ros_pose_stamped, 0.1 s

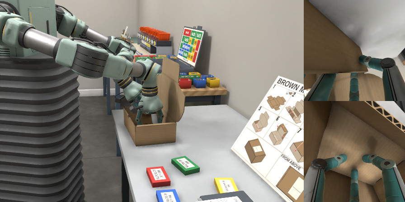R 542 -19 19, 6 7 -100, -41 91 4, 39, tips 0 -28 147, 23 16 147, -22 13 147. L 515 102 57, 63 12 -76, -31 95 -11, 9, tips 0 20 144, 1 -7 145, -8 -5 143. Base. Camera 703 -1127 478, -14 95 -29, 99 15 2
right_pose: {position: {x: 0.5421, y: -0.0194, z: 0.0193}, orientation: {x: -0.208, y: 0.977, z: 0.030, w: 0.035}}
right_gripper: {position: 0.0388}
right_thumb: {thumb_x: 0.0000, thumb_y: -0.0278, thumb_z: 0.1469}
right_index: {index_x: 0.0233, index_y: 0.0159, index_z: 0.1468}
right_middle: {middle_x: -0.0224, middle_y: 0.0134, middle_z: 0.1467}
left_pose: {position: {x: 0.5152, y: 0.1020, z: 0.0569}, orientation: {x: -0.164, y: 0.925, z: 0.003, w: 0.344}}
left_gripper: {position: 0.0088}
left_thumb: {thumb_x: 0.0000, thumb_y: 0.0199, thumb_z: 0.1436}
left_index: {index_x: 0.0012, index_y: -0.0071, index_z: 0.1449}
left_middle: {middle_x: -0.0085, middle_y: -0.0054, middle_z: 0.1434}
base: {forward: 0.0000, left: 0.0000, turn_left: 0.000}

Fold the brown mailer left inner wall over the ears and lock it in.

right_pose: {position: {x: 0.5408, y: -0.0228, z: 0.0063}, orientation: {x: -0.208, y: 0.977, z: 0.026, w: 0.039}}
right_gripper: {position: 0.0466}
right_thumb: {thumb_x: 0.0000, thumb_y: -0.0285, thumb_z: 0.1481}
right_index: {index_x: 0.0354, index_y: 0.0141, index_z: 0.1509}
right_middle: {middle_x: -0.0227, middle_y: 0.0135, middle_z: 0.1468}
left_pose: {position: {x: 0.5170, y: 0.1033, z: 0.0614}, orientation: {x: -0.164, y: 0.924, z: 0.004, w: 0.346}}
left_gripper: {position: 0.0184}
left_thumb: {thumb_x: 0.0000, thumb_y: 0.0000, thumb_z: 0.1330}
left_index: {index_x: -0.0261, index_y: 0.0148, index_z: 0.1166}
left_middle: {middle_x: 0.0182, middle_y: 0.0106, middle_z: 0.1202}
base: {forward: 0.0000, left: -0.0001, turn_left: 0.000}
